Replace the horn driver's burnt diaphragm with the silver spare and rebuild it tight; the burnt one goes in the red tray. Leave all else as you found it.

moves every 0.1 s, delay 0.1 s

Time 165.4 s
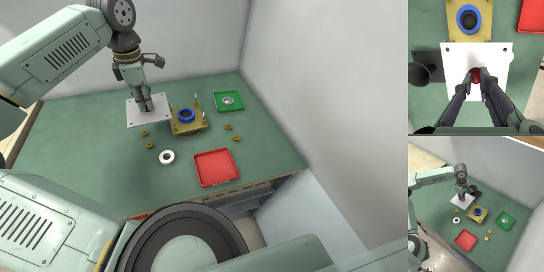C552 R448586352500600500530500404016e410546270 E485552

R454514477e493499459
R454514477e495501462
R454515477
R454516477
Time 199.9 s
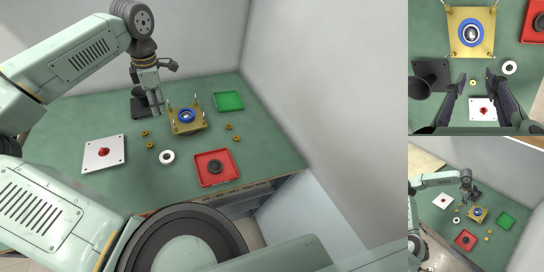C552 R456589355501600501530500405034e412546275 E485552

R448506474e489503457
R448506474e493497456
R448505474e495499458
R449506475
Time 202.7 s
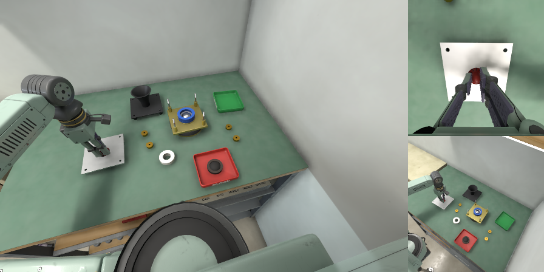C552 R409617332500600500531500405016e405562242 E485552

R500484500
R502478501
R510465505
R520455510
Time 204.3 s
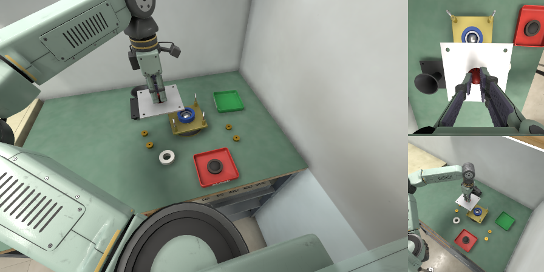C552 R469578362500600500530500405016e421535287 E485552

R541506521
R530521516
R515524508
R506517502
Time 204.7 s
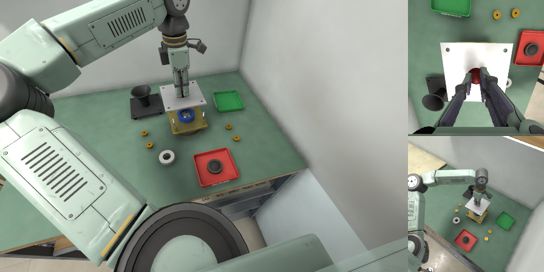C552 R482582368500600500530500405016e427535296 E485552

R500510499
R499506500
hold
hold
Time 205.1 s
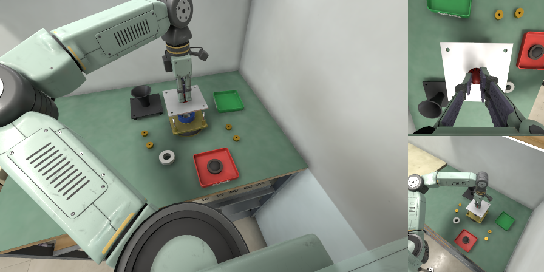C552 R482587368500600500530500405016e426537298 E485552

hold
R500507499
R500515499
R500515499
R500509500
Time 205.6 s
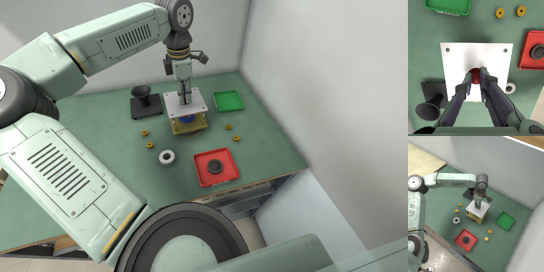C552 R482591368500600500530500405016e425539298 E485552

R500506499
R500506500
R500504500
hold
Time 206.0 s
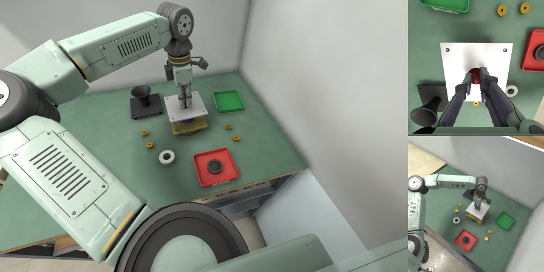C552 R482594368500600500530500405016e425540298 E485552

hold
hold
R500503500
R500508500
R500510500
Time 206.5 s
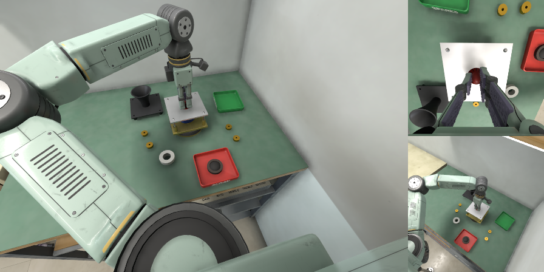C552 R482595368500600500530500405016e425541298 E485552

R500510500
R500510500
R500510500
R500509500
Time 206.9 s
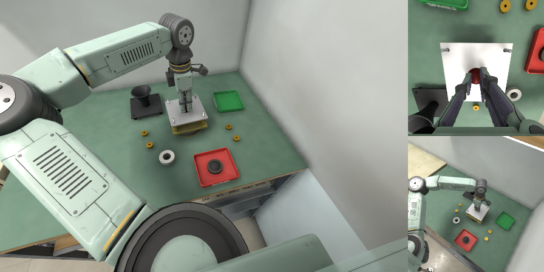C552 R482600368500600500530500405016e424543299 E485552

R500507499
R500504499
hold
hold
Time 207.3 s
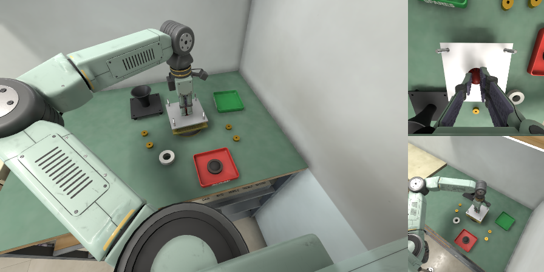C552 R482603368500600501530501405016e424544299 E485552

R500501500500500500518
hold
hold
hold
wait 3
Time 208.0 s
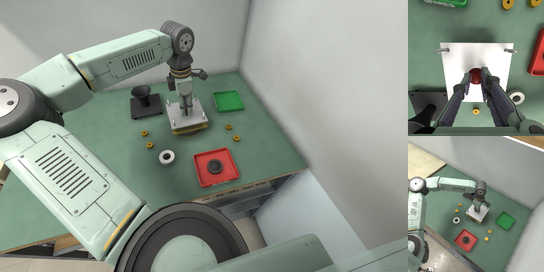C552 R482603368500600501530501405029e424544299 E485552

hold
R500496500
R500488500
R498476495500500500513
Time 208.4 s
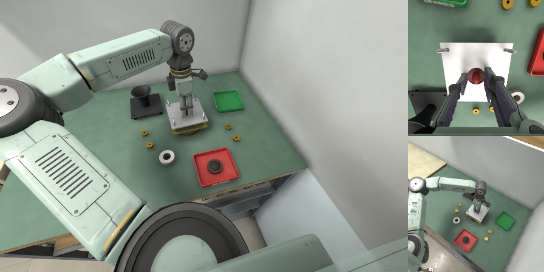C552 R482602368500600501530501405034e424543298 E485552

R495467487
R490468475500500500525
R487477464
R484489457499500500521
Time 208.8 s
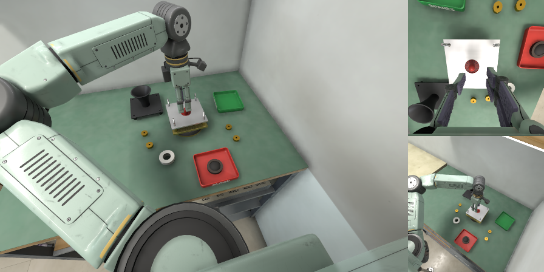C552 R479590361500600501530501405052e421538289 E485552

R483497454
R483502454
R483505455
R484512457
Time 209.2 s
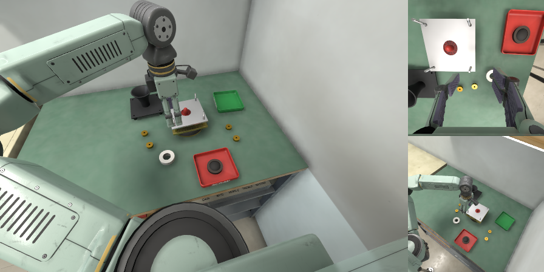C552 R472588342500600501530501405069e413539271 E485552

R486523462
R490532471
R494538482
R497534491
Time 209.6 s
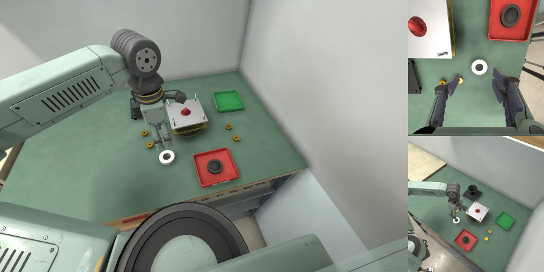C552 R467598328500600501530501405069e408546259 E485552

R499526497
R500517500
R500511501
R500506500
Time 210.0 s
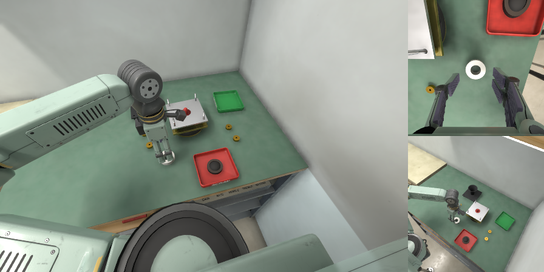C552 R467609327500600500530500405069e407550259 E485552

hold
hold
R500513500
R500525500
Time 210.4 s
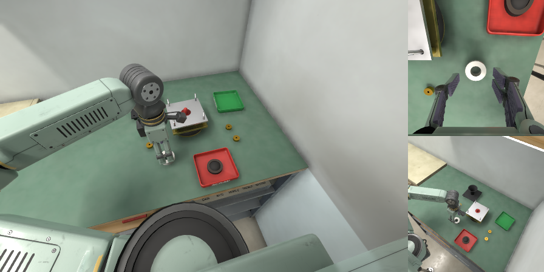C552 R466610327500600500530500405069e407551259 E485552

R500526500
R500518500500499500476
R500510500
R500505500
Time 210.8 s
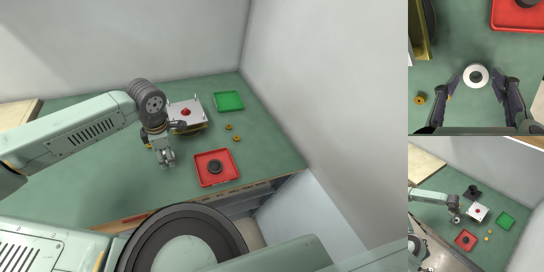C552 R466619327500600500531500405065e406554260 E485552

hold
hold
hold
R500496500
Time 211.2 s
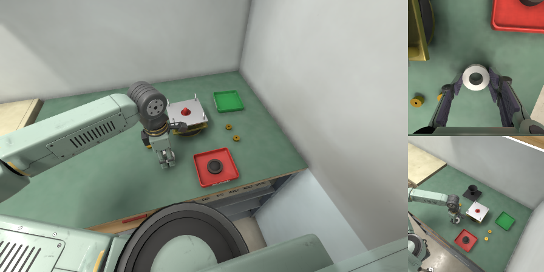C552 R466620327500600500531500405052e406555260 E485552

R500492500500500500492
R500486500
R500479500
R501464502
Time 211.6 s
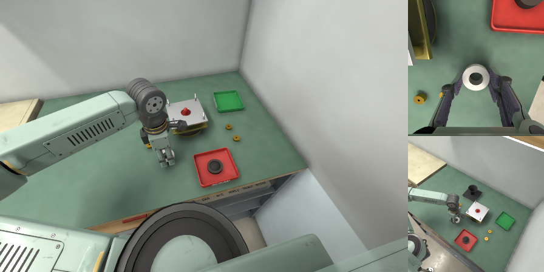C552 R466617327500600500531500405052e407553259 E485552

R502452505
R505449514
R509452523500501500500
R512461533
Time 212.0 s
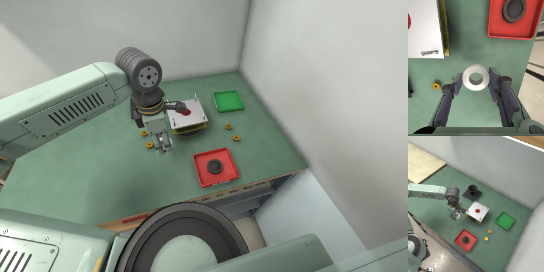C552 R468597331500600500531500405052e410543264 E485552

R515468541
R517474547
R518478548
R518483549
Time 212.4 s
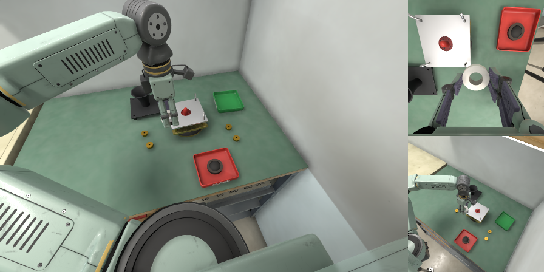C552 R474584348500600499530499405051e418536282 E485552

R518489549
R514508540
R510524529
R505526515
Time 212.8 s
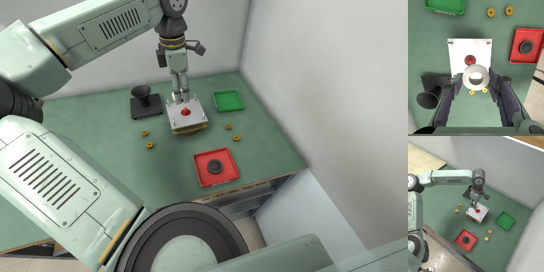C552 R481583366500600499530500405051e426536297 E485552

R501518505
R500511500
R500508500
R500505500
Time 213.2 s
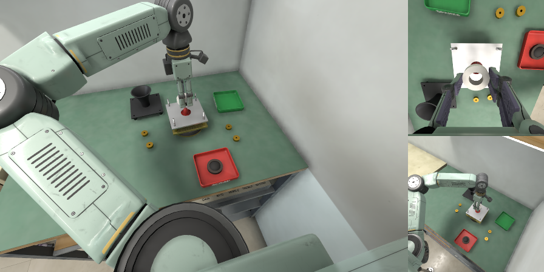C552 R482590368500600500530500405051e426538298 E485552

hold
hold
hold
R500512500
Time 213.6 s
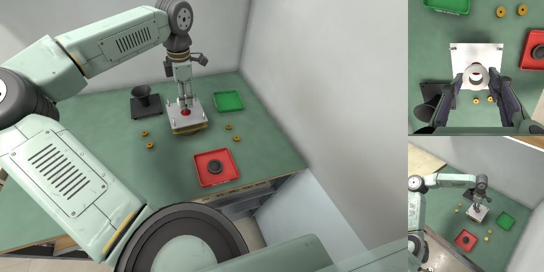C552 R482590368500600500530500405051e426539298 E485552

R500524500
R500526500
R500518500
R500512499
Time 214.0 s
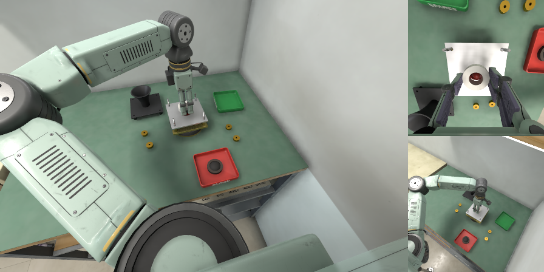C552 R482599368500600500530500405051e424543299 E485552

R500509500
R500507500
R500505500
R500503500
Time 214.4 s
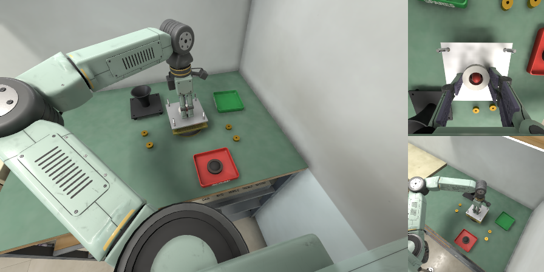C552 R482602368500600500530500405052e424544299 E485552

hold
hold
R500501500500500500516
hold
hold
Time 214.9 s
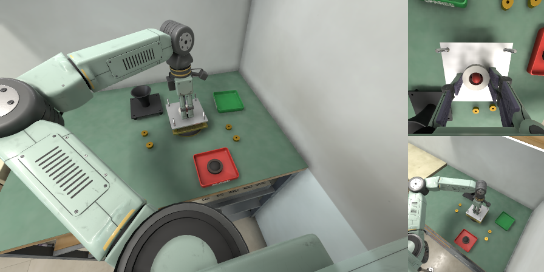C552 R482603368500600500530500405056e424544299 E485552

hold
hold
hold
R500495500
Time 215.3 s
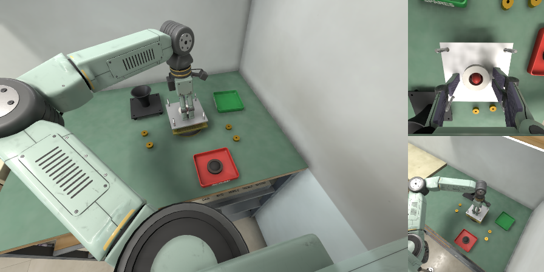C552 R482603368500600500530500405068e424544299 E485552

R500487500
R497474502500500500513
R491460505
R480458511500500500526
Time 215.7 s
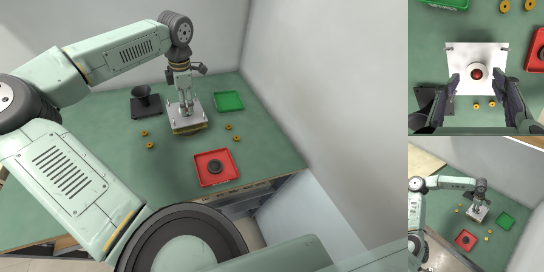C552 R480593369500600500530500405073e425540298 E485552

R467468517
R457482523500500500520
R452493526
R451499527
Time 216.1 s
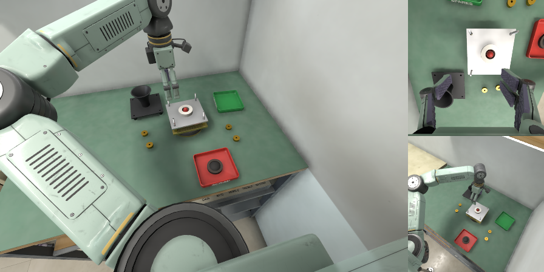C552 R465583378501600500530500405100e425539298 E485552

R451502527
R452504527
R452506527
R456512525
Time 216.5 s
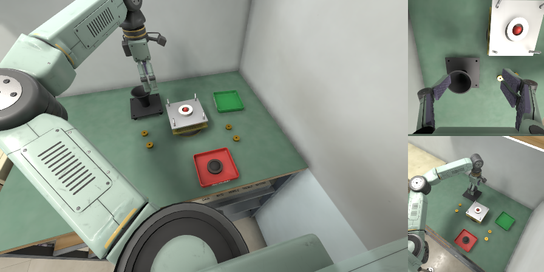C552 R444584389501600500530500405100e427542302 E485552

R464522520
R476527514
R490524506
R498516502
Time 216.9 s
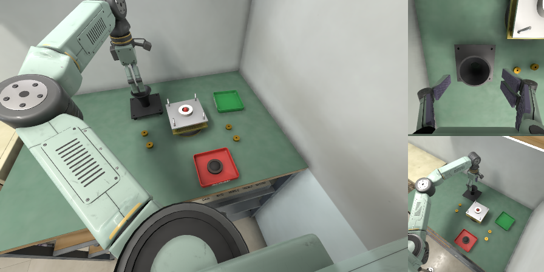C552 R434593395501600500530500405100e428548306 E485552

R500511500
R500507500
hold
hold
